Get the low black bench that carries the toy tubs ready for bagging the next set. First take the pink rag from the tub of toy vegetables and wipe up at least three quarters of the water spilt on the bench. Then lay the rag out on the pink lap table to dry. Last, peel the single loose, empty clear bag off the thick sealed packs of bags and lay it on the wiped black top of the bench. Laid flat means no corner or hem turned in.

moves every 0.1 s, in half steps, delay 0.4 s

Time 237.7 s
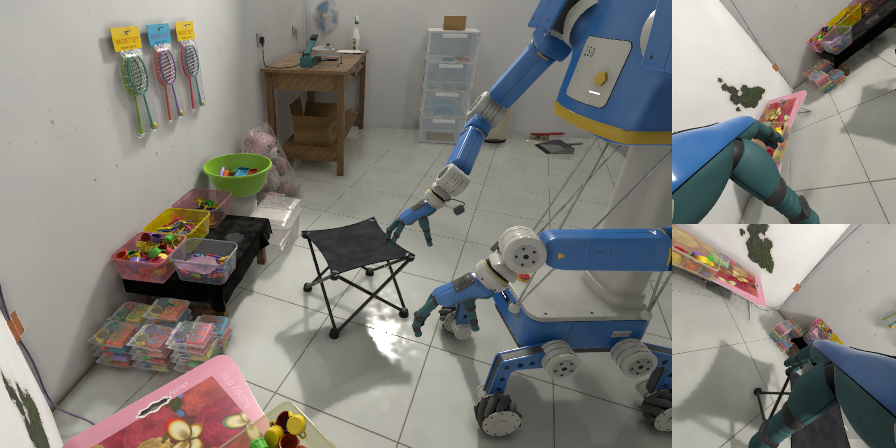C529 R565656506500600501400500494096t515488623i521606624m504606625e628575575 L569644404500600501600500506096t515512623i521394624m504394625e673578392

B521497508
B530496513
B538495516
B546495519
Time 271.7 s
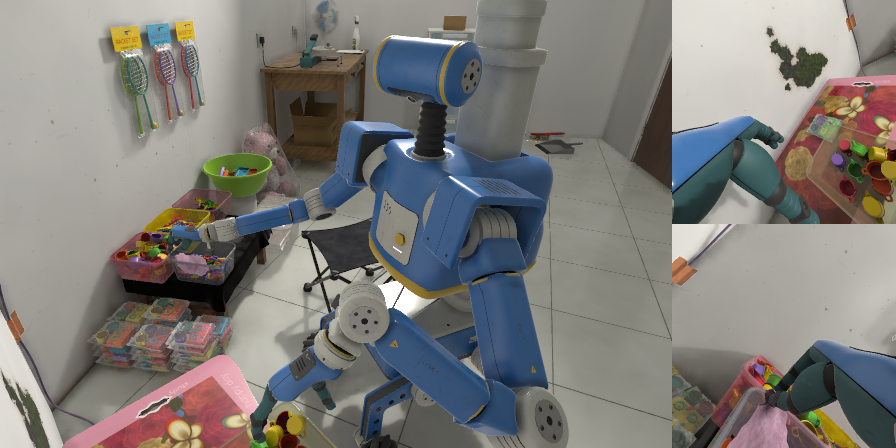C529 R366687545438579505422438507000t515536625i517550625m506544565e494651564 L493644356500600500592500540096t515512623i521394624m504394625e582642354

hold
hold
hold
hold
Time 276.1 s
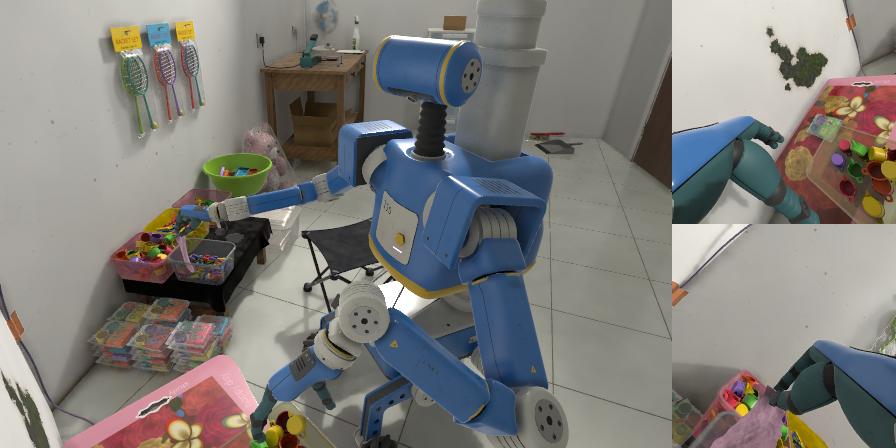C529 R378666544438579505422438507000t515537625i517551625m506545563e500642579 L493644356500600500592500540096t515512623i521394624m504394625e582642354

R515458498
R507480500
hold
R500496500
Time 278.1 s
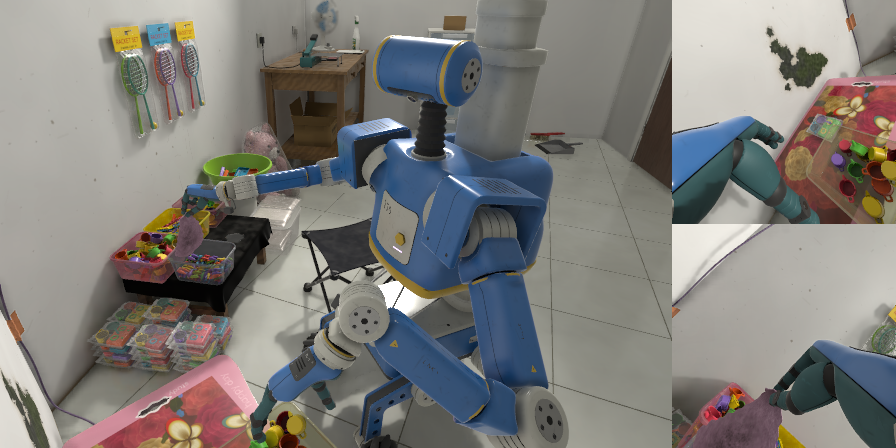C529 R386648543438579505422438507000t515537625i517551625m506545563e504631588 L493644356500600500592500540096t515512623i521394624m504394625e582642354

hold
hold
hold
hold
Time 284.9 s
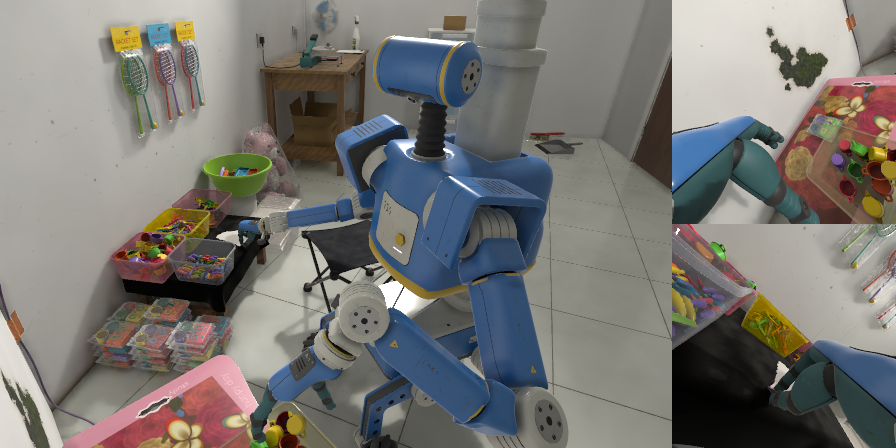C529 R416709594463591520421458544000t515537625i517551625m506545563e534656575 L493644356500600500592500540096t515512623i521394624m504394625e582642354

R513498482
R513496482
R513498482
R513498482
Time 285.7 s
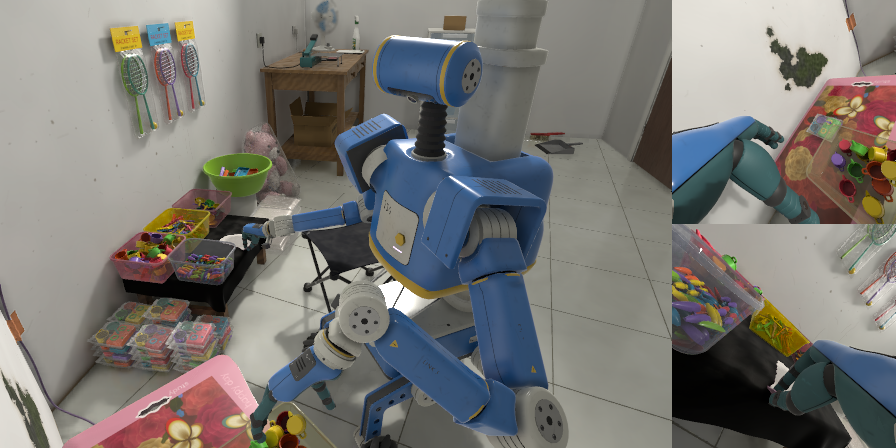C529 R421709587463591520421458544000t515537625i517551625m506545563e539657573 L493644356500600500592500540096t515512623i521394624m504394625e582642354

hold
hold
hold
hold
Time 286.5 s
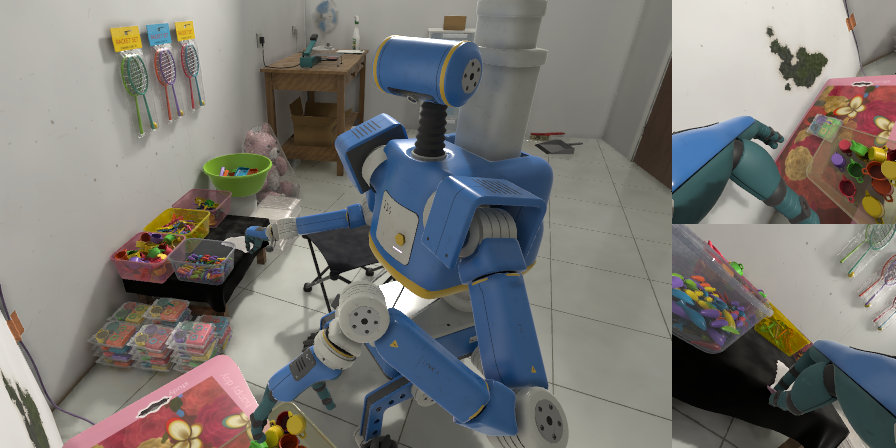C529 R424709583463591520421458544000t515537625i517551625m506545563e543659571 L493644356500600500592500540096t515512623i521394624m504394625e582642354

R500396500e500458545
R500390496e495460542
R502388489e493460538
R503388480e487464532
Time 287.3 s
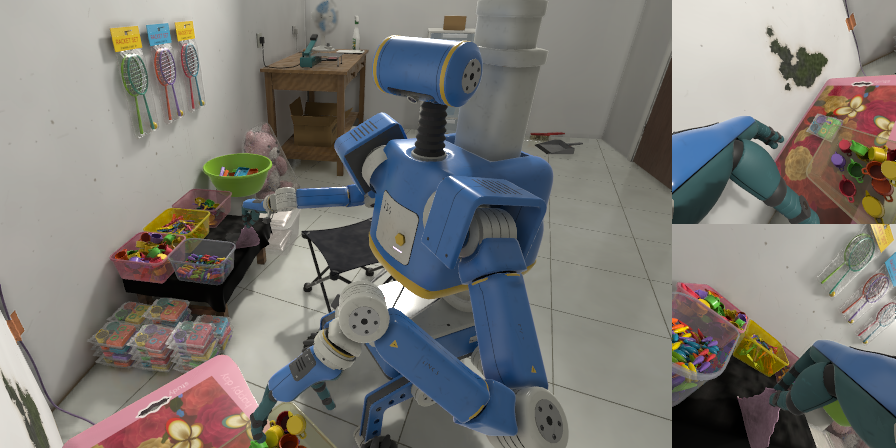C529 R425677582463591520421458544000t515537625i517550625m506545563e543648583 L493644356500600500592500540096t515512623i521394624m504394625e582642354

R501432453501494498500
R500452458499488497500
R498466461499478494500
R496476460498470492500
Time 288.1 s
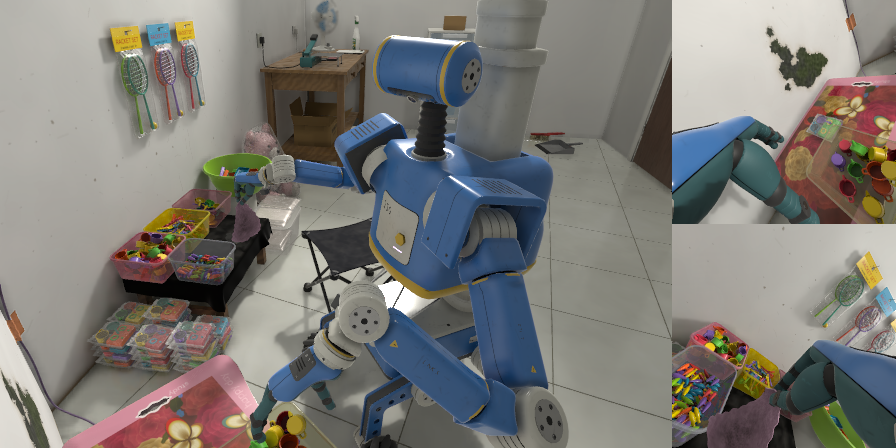C529 R425648565464592516415460535000t515537625i517550625m506545563e532639590 L493644356500600500592500540096t515512623i521394624m504394625e582642354

R493494454499464490500
R493494454497466489500
R495494452497466489500e473464514
R493494454497466489500
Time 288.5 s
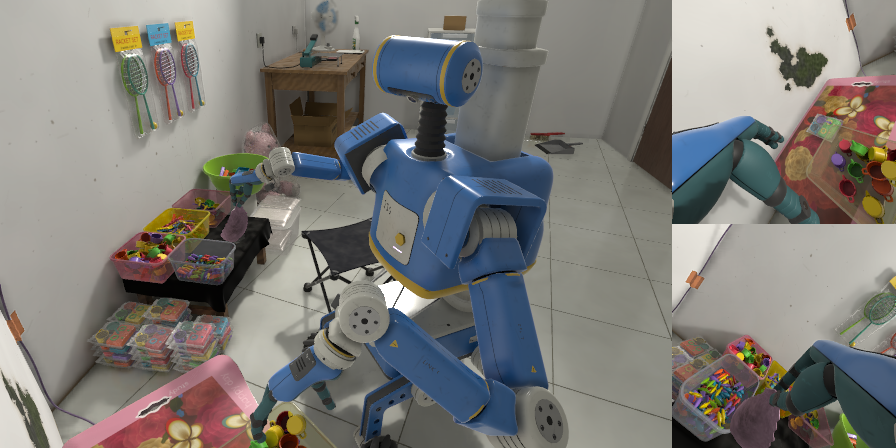C529 R424646556469595507406468513000t515537625i517550625m506545563e530633593 L493644356500600500592500540096t515512623i521394624m504394625e582642354

R496496460498468492500
R497496467497476493500
R500496481499486497500
R500496493
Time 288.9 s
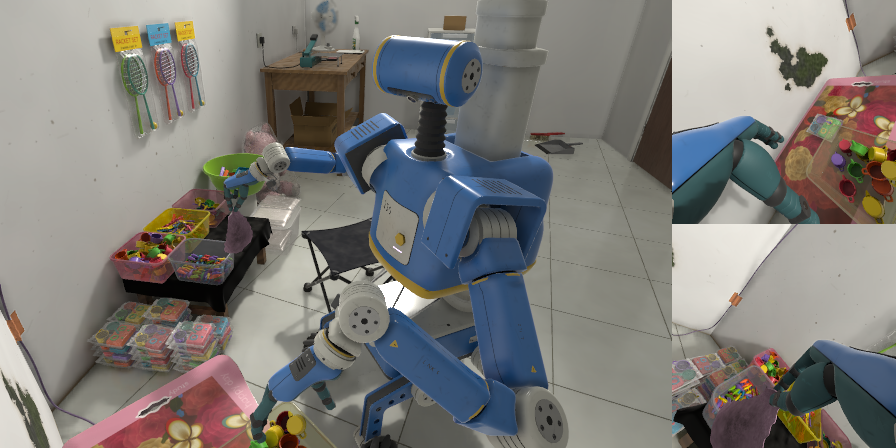C529 R423646546475597499404475490000t515537625i517550625m506545563e525627596 L493644356500600500592500540096t515512623i521394624m504394625e582642354

hold
hold
hold
hold
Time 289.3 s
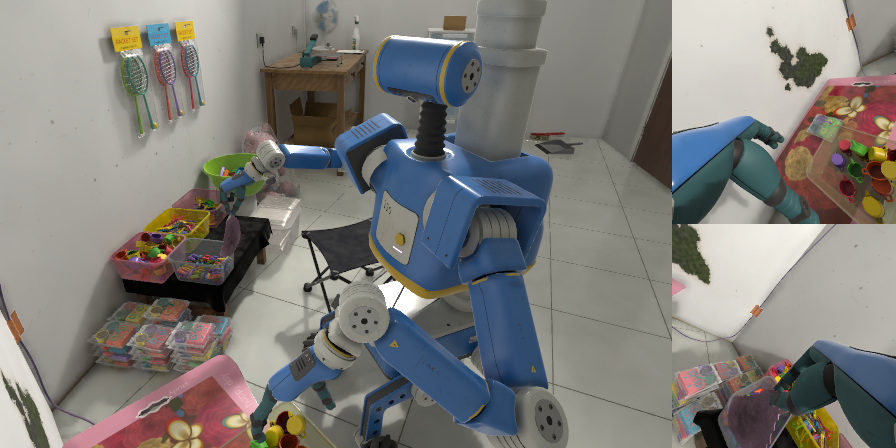C529 R423646540479598495405479477000t515537625i517550625m506545563e521622597 L493644356500600500592500540096t515512623i521394624m504394625e582642354

hold
hold
hold
hold
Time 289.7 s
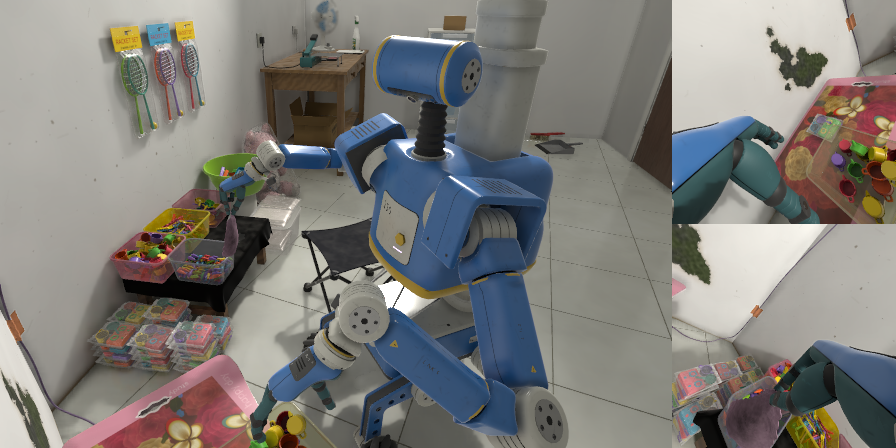C529 R423646540479598495405479477000t515537625i517550625m506545563e521622597 L493644356500600500592500540096t515512623i521394624m504394625e582642354

hold
hold
hold
hold
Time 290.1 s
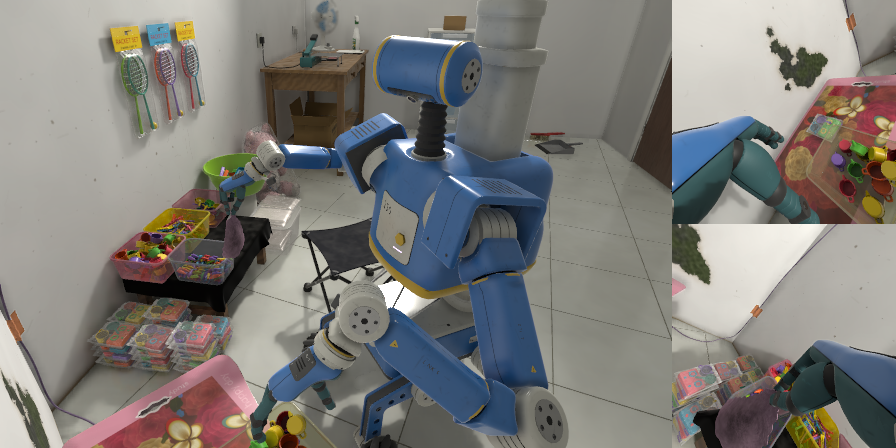C529 R423646540479598495405479477000t515537625i517550625m506545563e521622597 L493644356500600500592500540096t515512623i521394624m504394625e582642354

hold
hold
hold
hold
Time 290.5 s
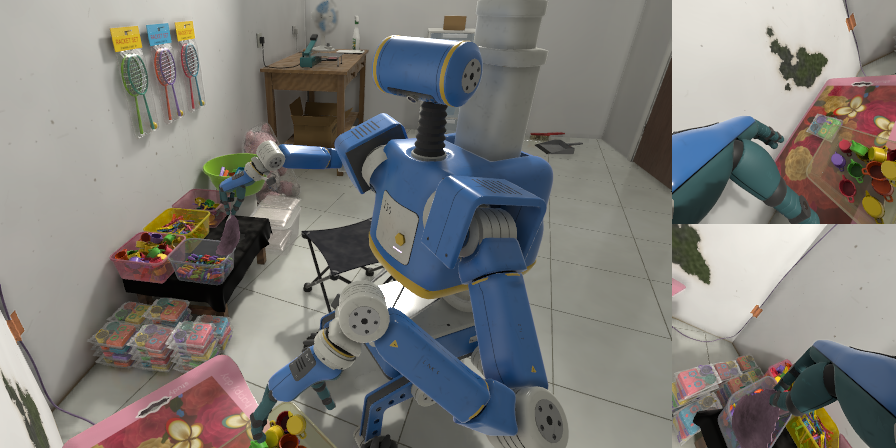C529 R423646540479598495405479477000t515537625i517550625m506545563e521622597 L493644356500600500592500540096t515512623i521394624m504394625e582642354

hold
hold
hold
hold
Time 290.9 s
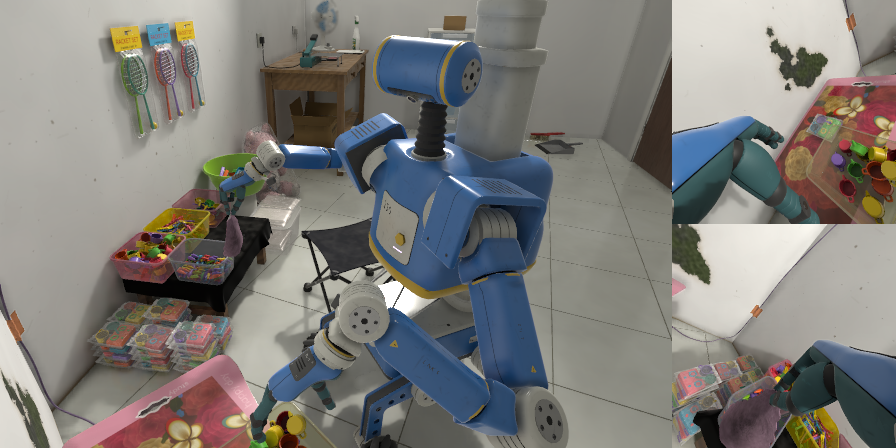C529 R423646540479598495405479477000t515537625i517550625m506545563e521622597 L493644356500600500592500540096t515512623i521394624m504394625e582642354

hold
hold
hold
hold
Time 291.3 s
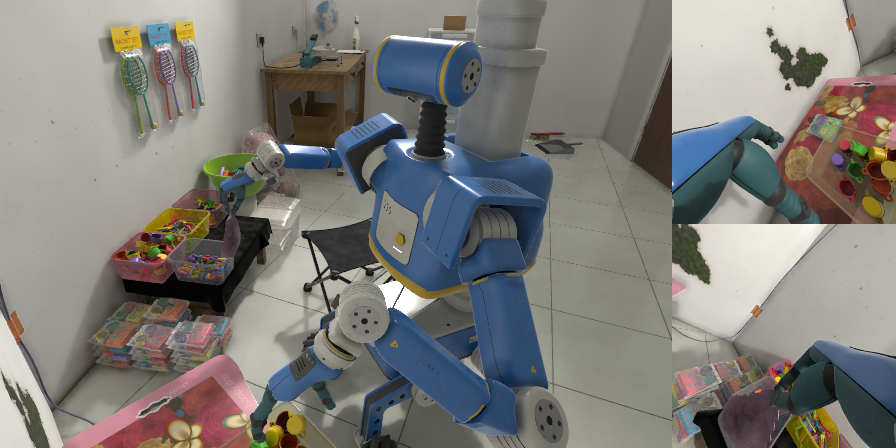C529 R423646540479598495405479477000t515537625i517550625m506545563e521622597 L493644356500600500592500540096t515512623i521394624m504394625e582642354

hold
hold
hold
hold
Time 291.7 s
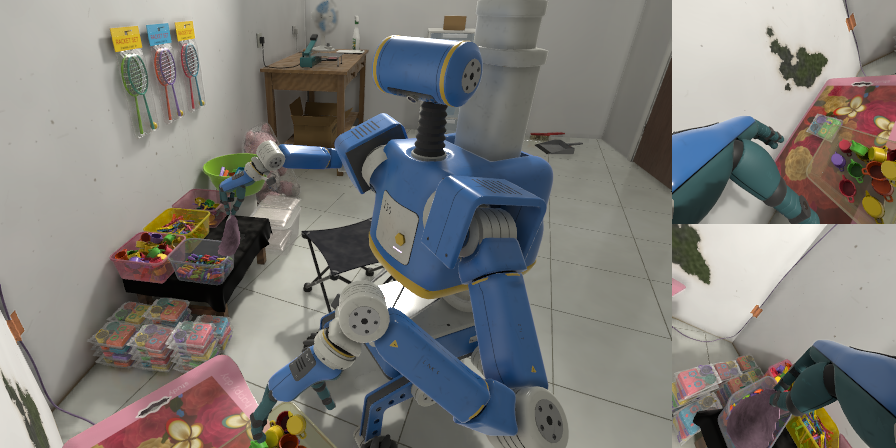C529 R423646540479598495405479477000t515537625i517550625m506545563e521622597 L493644356500600500592500540096t515512623i521394624m504394625e582642354

hold
hold
hold
hold
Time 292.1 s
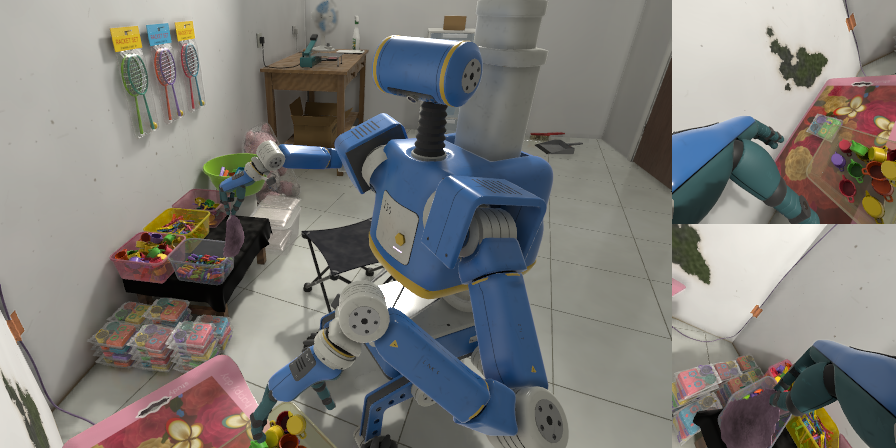C529 R423646540479598495405479477000t515537625i517550625m506545563e521622597 L493644356500600500592500540096t515512623i521394624m504394625e582642354

hold
hold
hold
hold
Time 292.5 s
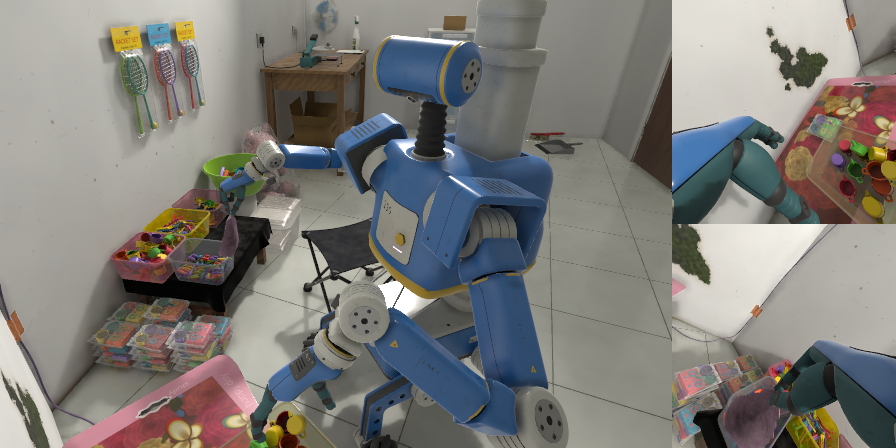C529 R423646540479598495405479477000t515537625i517550625m506545563e521622597 L493644356500600500592500540096t515512623i521394624m504394625e582642354

hold
hold
hold
hold
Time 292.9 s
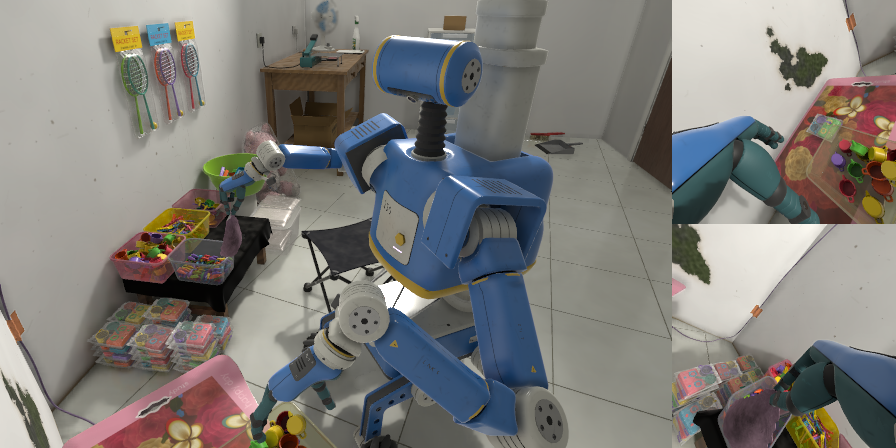C529 R423646540479598495405479477000t515537625i517550625m506545563e521622597 L493644356500600500592500540096t515512623i521394624m504394625e582642354

R494498480
R487498457
R479498428
R473500410
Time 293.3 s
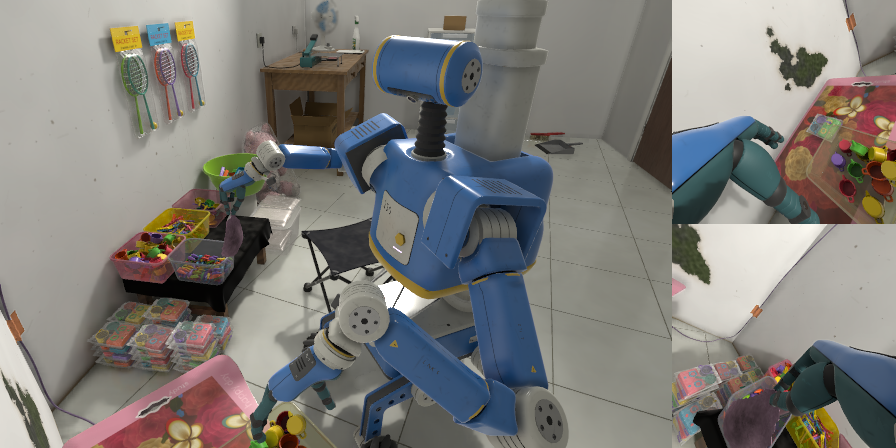C529 R423646540479598495405479477000t515537625i517550625m506545563e521622597 L493644356500600500592500540096t515512623i521394624m504394625e582642354

R467500397
R466500392
R466500392
R467500390
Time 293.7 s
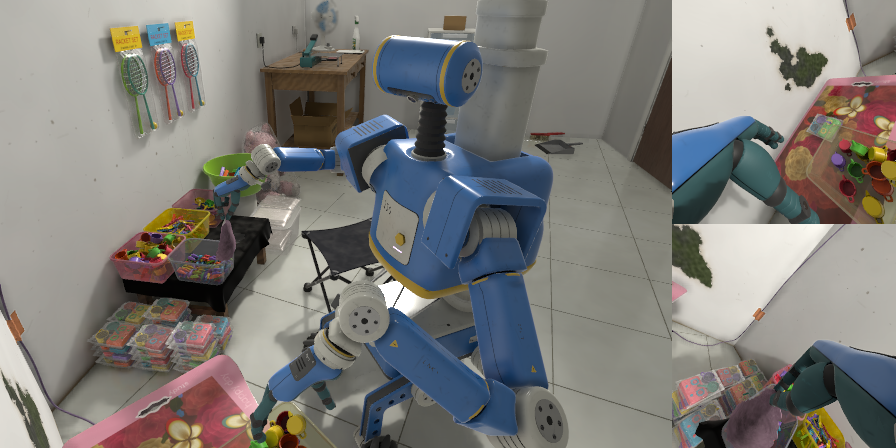C529 R420646530479598495405479477000t515537625i517550625m506545563e514622595 L493644356500600500592500540096t515512623i521394624m504394625e582642354

R467500390
R467498390
R466500387
R466500387
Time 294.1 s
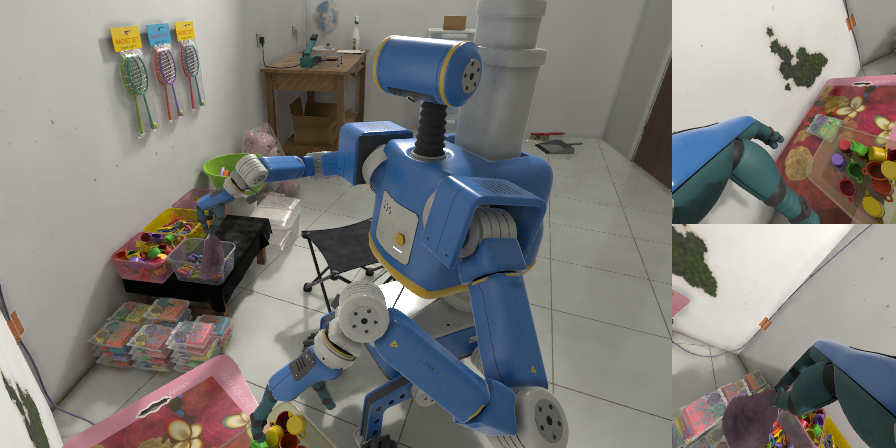C529 R413647508479598496405479477000t515537625i517550625m506545563e494624586 L493644356500600500592500540096t515512623i521394624m504394625e582642354

R469500391
R473500392497498501500
R484502389496492507500
R496506389493486515500
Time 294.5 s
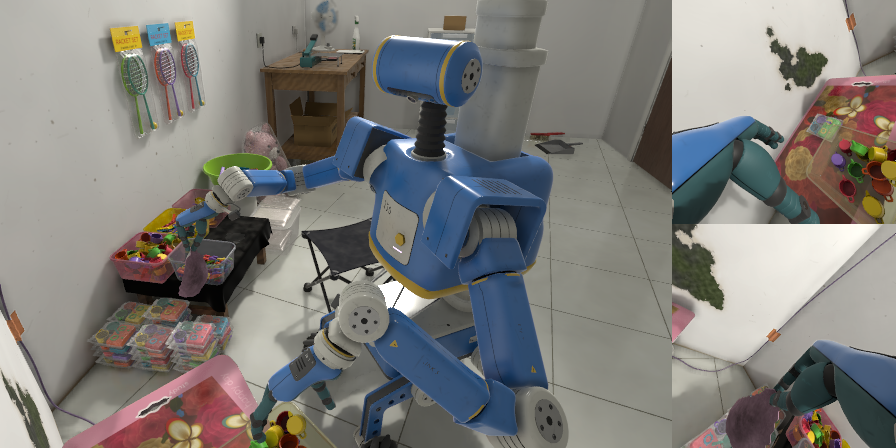C529 R406648486480598496405479477000t515537625i517550625m506545563e477630568 L493644356500600500592500540096t515512623i521394624m504394625e582642354

R506508388490480520500
R509508388487480520500e494520445
R510508389488480519500
R512506390490480520500
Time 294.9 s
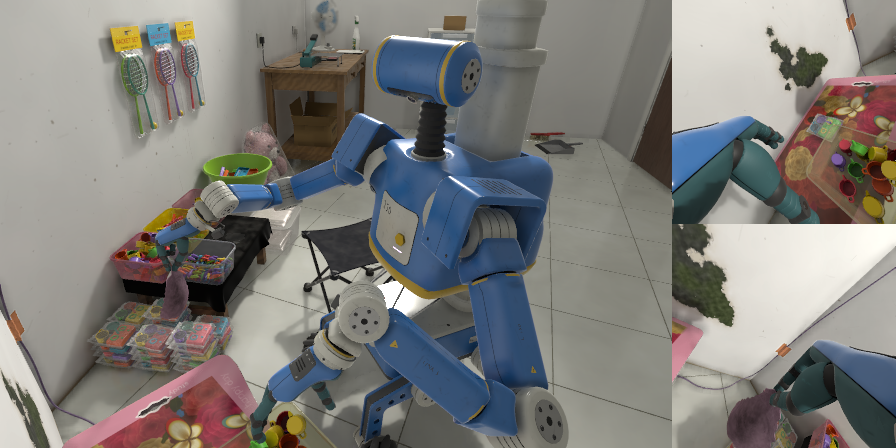C529 R401649461476597493407475473000t514537625i517550625m506545563e466635545 L493644356500600500592500540096t515512623i521394624m504394625e582642354

R513508388490478520500
R509508390487480520500
R509510390488480519500
R510510389490480520500e504510432
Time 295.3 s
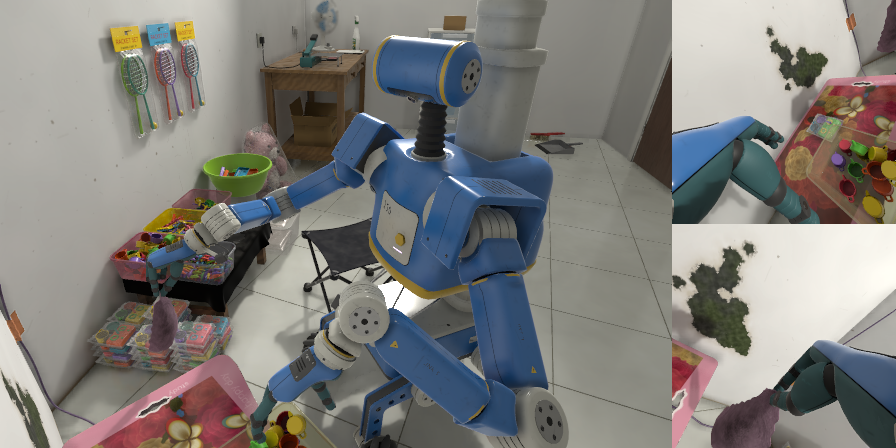C529 R403651437465592482416461463000t514537625i517550625m506545563e465639533 L493644356500600500592500540096t515512623i521394624m504394625e582642354

R509508390490480520500e504504432
R507512394488480519500e510506431
R500532408489484517500e518512433
R493558428493488512500
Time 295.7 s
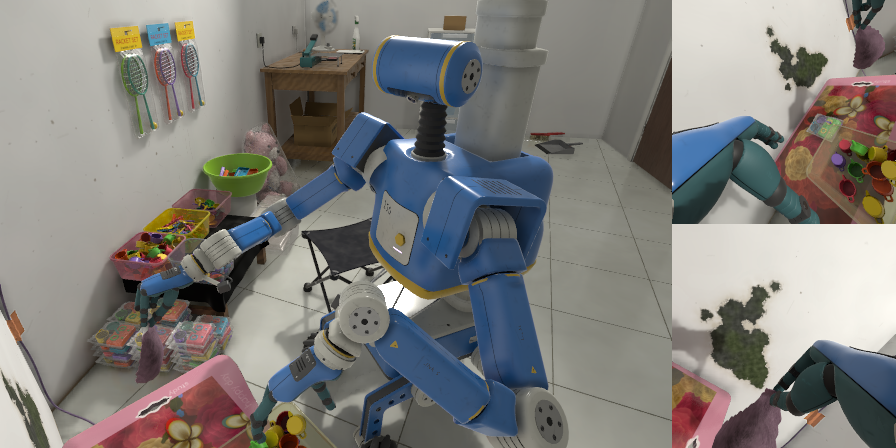C529 R405653417458586471426449456000t514537625i517550625m506545563e466642522 L493644356500600500592500540096t515512623i521394624m504394625e582642354

R489584458496492507500
R492592486
R510590506
R529578513
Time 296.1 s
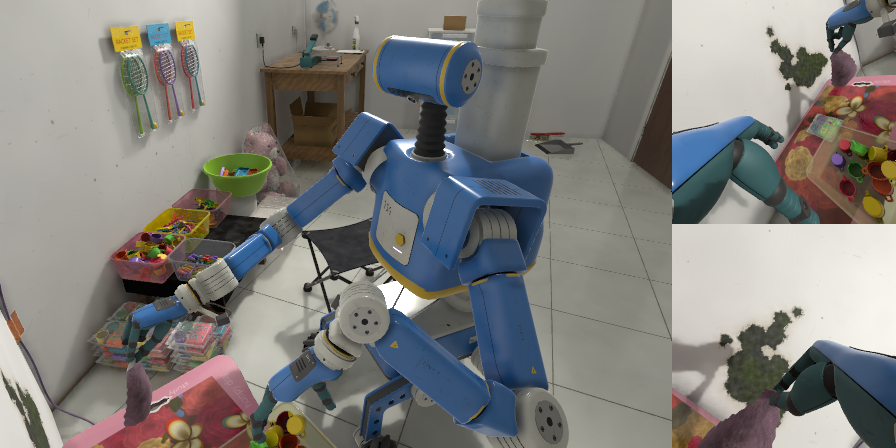C529 R405658396452578460439438451000t514537625i517550625m506545563e468643509 L493644356500600500592500540096t515512623i521394624m504394625e582642354

R544568516
R552562518e547542515
R557558519e545538519
R554552519
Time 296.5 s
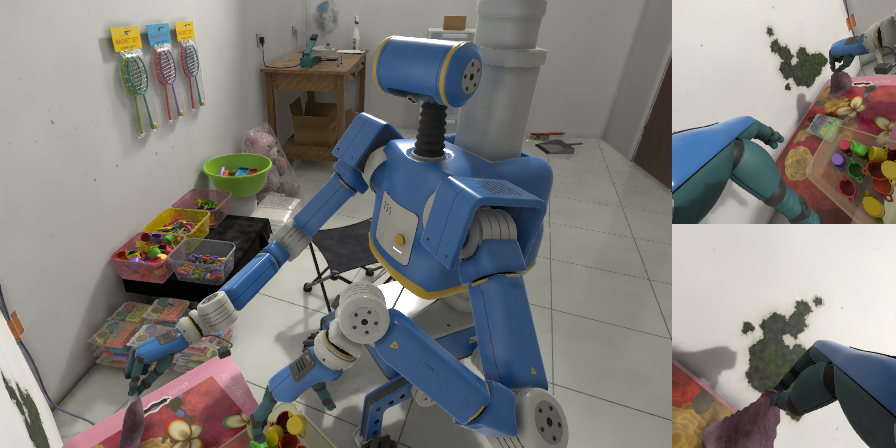C529 R406676393452577458441436450000t514537625i517550625m506545563e475649502 L493644356500600500592500540096t515512623i521394624m504394625e582642354

R552544518
R552538518
R555534518
R555532518
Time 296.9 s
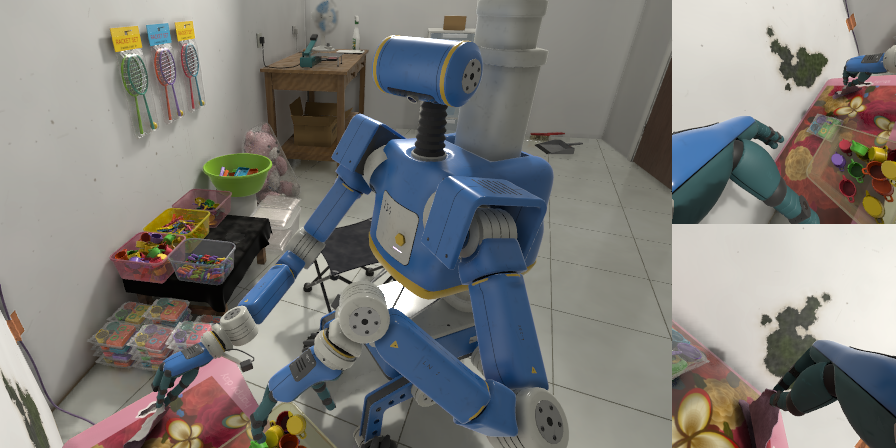C529 R416689396452577458441436450000t514537625i517550625m506545563e485658505 L493644356500600500592500540096t515512623i521394624m504394625e582642354

R557530519e541524521
R555528518e539522520
R546522517e533518518
R539512513e528514515
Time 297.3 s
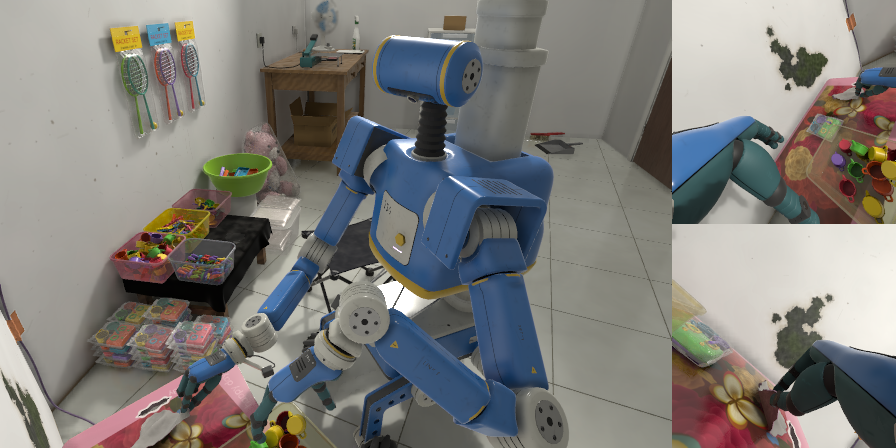C529 R427697400452577458441436450000t514537625i517550625m506545563e494664509 L493644356500600500592500540096t515512623i521394624m504394625e582642354

R535504512e524510515
R530500509e520508513
R517498506e512504507
R507498504e503502502
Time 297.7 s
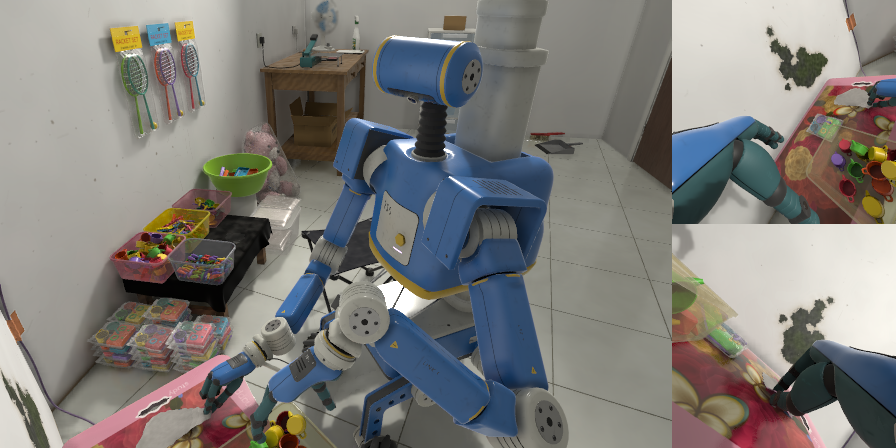C529 R437702403452577458441436450000t514537625i517550625m506545563e502669513 L493644356500600500592500540096t515512623i521394624m504394625e582642354

Re499500502
hold
hold
Rt502514495i502487494m500500501
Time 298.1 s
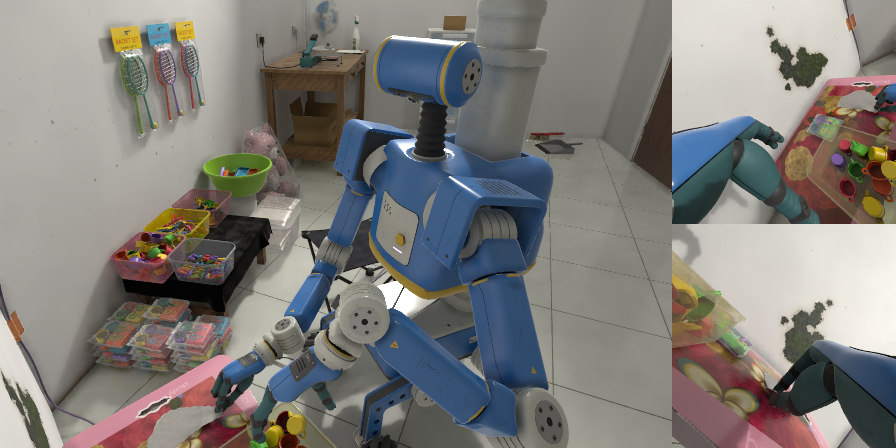C529 R442703405452577458441436450000t514537625i517550625m506545563e506671516 L493644356500600500592500540096t515512623i521394624m504394625e582642354

Rt501506497i500497498m500499505
Rt501496499i499510500m500499509
Rt501492500i498514500m500501508
Rt501492500i498515500m500500502
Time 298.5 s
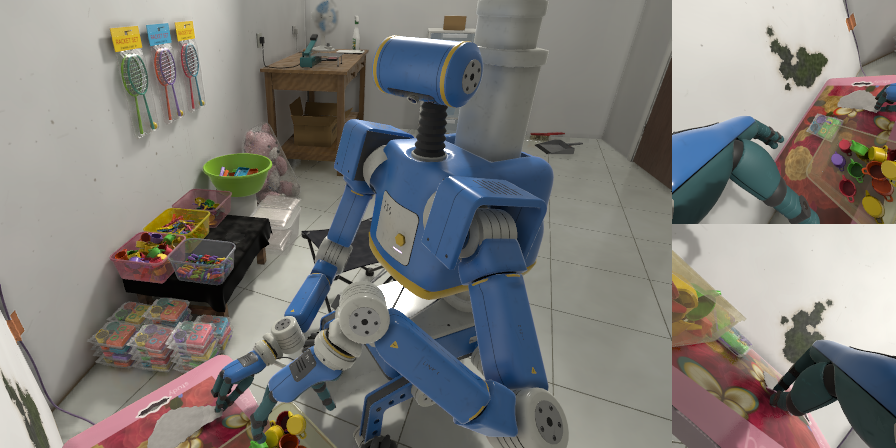C529 R442703405452577458441436450000t514537625i517550625m506545563e506671516 L493644356500600500592500540096t515512623i521394624m504394625e582642354

Ri499508500m500500502
Rt501498500
Rm500500502
Ri500499500m500500502
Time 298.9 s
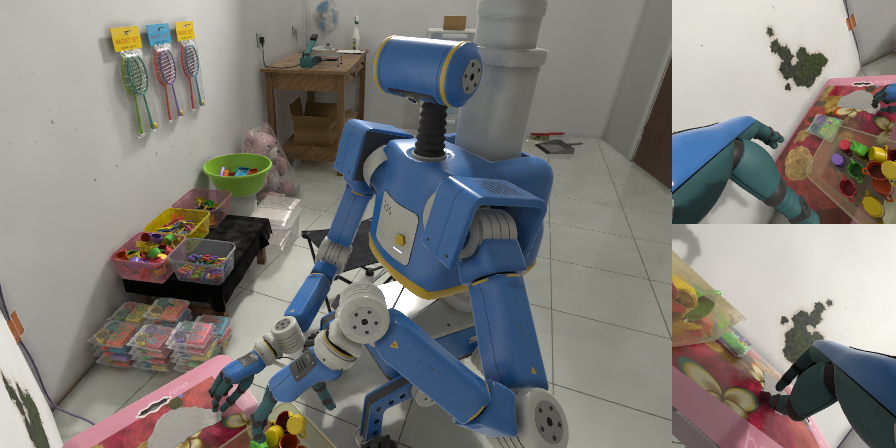C529 R442703405452577458441436450008t515531624i515562625m506545571e506671516 L493644356500600500592500540096t515512623i521394624m504394625e582642354

Rt500501500
R508496505
R521496515
R531492526
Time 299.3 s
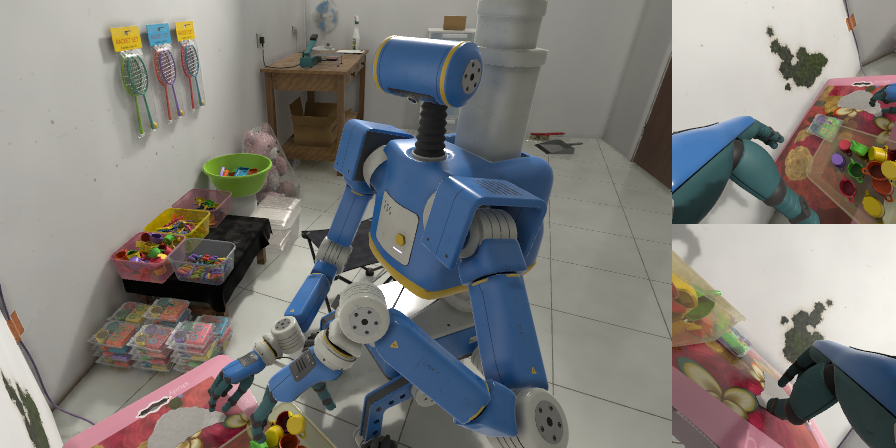C529 R442703405452577458441436450011t516529624i515565625m506544573e506671516 L493644356500600500592500540096t515512623i521394624m504394625e582642354

R534484528
R533462527
R527436524e496496537
R525416520501502498500e481492531
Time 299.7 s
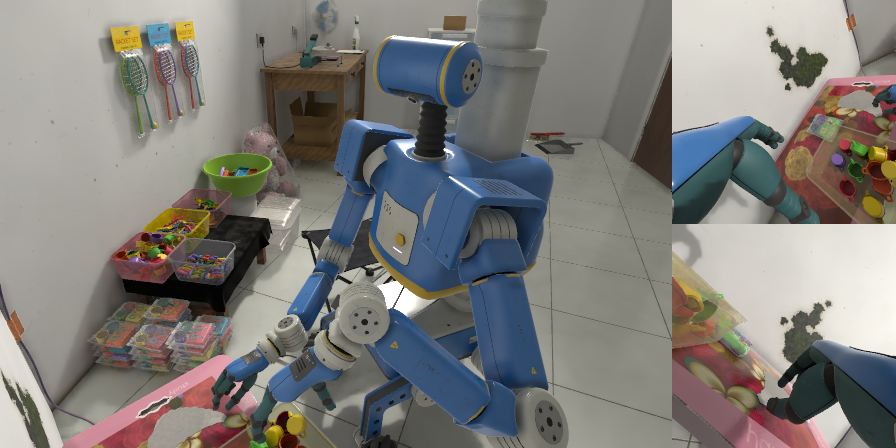C529 R445703408452577458441436450010t515530624i515564625m506544574e509672519 L493644356500600500592500540096t515512623i521394624m504394625e582642354

R520410517503504495500
R518414513508508486500
R516418512514512478500
R516420512518514471500e467490458
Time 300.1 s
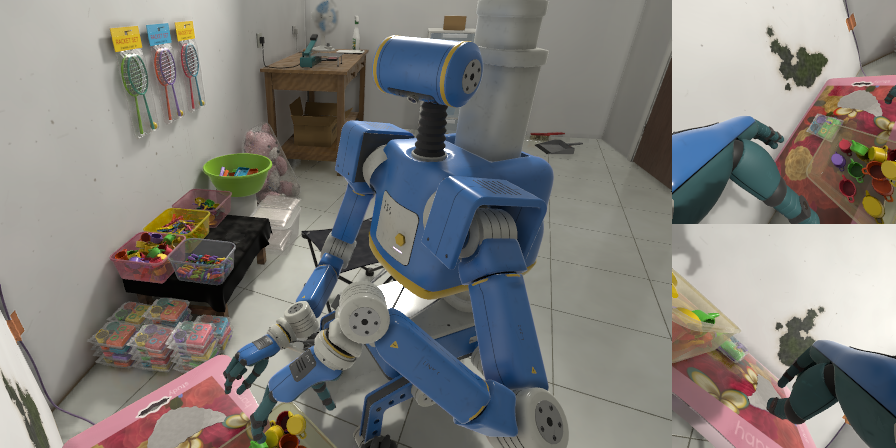C529 R450694412452577458441436450010t515530624i515564625m506544574e510672525 L493644356500600500592500540096t515512623i521394624m504394625e582642354

R514424511519514469500e460486447
R514424511519514469500e443474441
R514424511521514470500e426460437
R513424513521516470500e417446437
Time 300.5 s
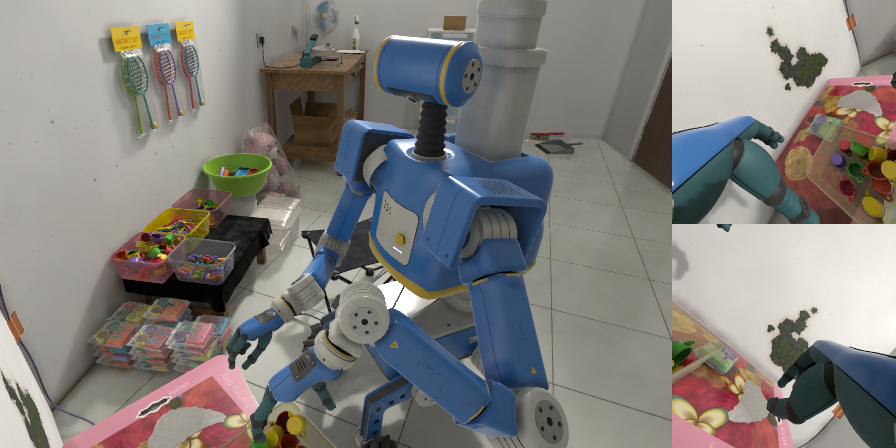C529 R454678415458585467431447450010t515530624i515564625m506544574e505670525 L493644356500600500592500540096t515512623i521394624m504394625e582642354

R513424513521516470500e418438435
R513432513518514471500e428438441
R511446509514510478500e443446455
R507464507509508485500e461462471
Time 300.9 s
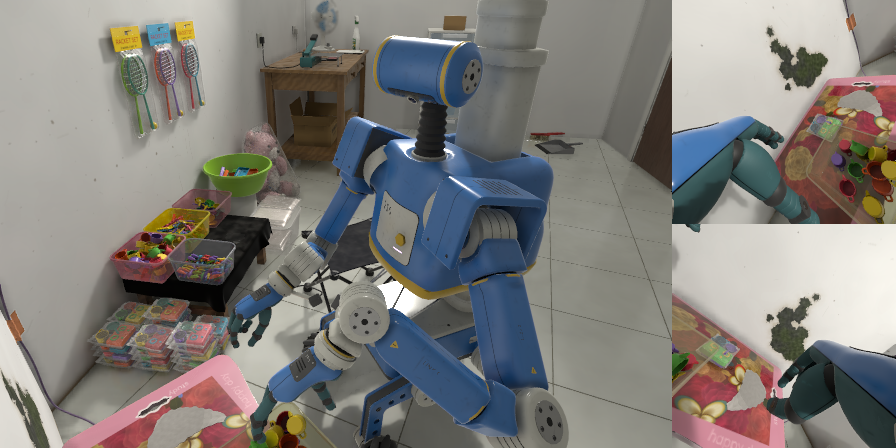C529 R458663418475595482418469452010t515530624i515564625m506544574e494665514 L493644356500600500592500540096t515512623i521394624m504394625e582642354

hold
R501494503
hold
hold
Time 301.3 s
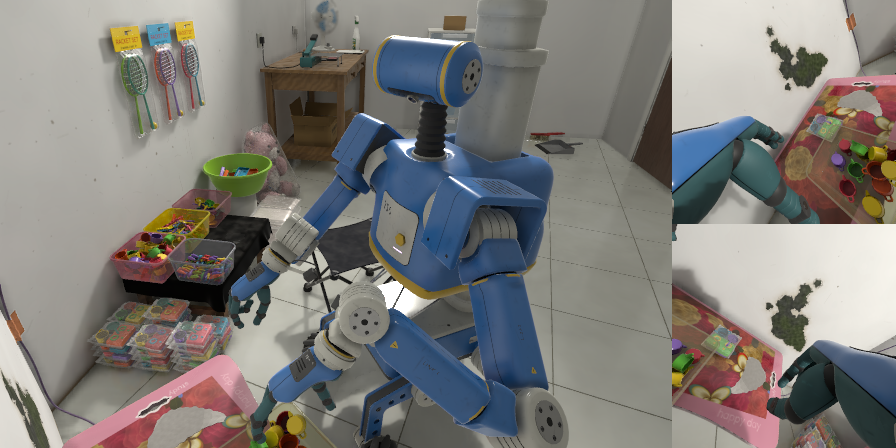C529 R461652420490599495411489457010t515530624i515564625m506544574e480654503 L493644356500600500592500540096t515512623i521394624m504394625e582642354

B498500500
B493500501
B486500502
B479500504
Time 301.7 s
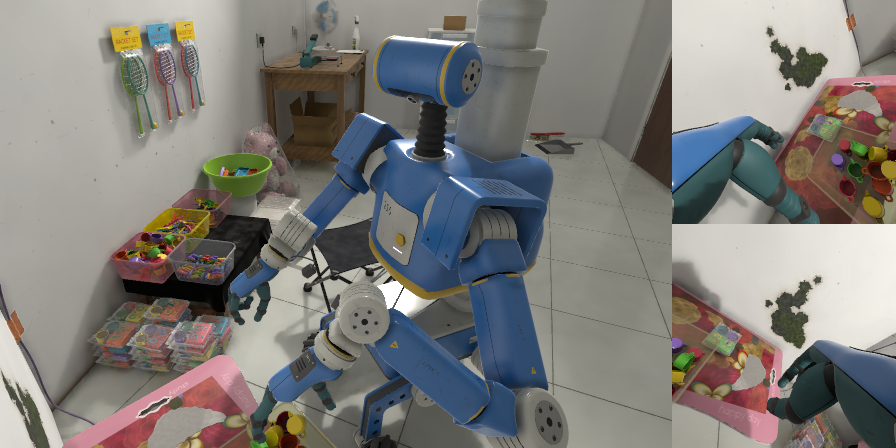C529 R461650421492600496410491458010t515530624i515564625m506544574e478652501 L493644356500600500592500540096t515512623i521394624m504394625e582642354

B471500505
B464500506
B457500507
B452500508
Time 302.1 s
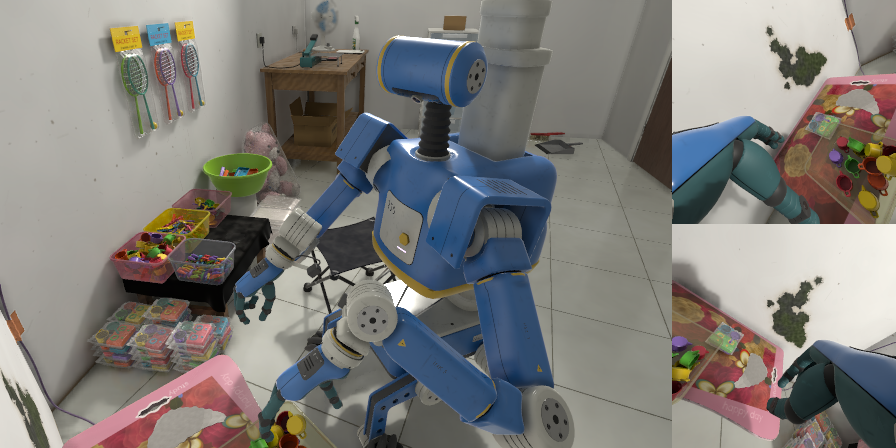C529 R466651422492600496410491457010t515530624i515564625m506544574e483652503 L498644357500600500592500540096t515512623i521394624m504394625e588642356

B445500509
B440500509
B437500510
B433500511
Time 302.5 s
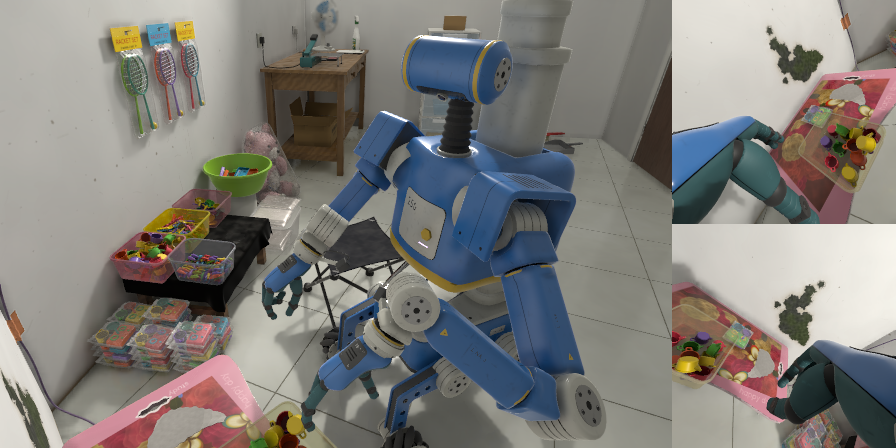C529 R480651426492600496411491456010t515530624i515564625m506544574e493652506 L514644362500600500591500542096t515512623i521394624m504394625e601642361

B430500512
B428500512
B426499512
B426499512
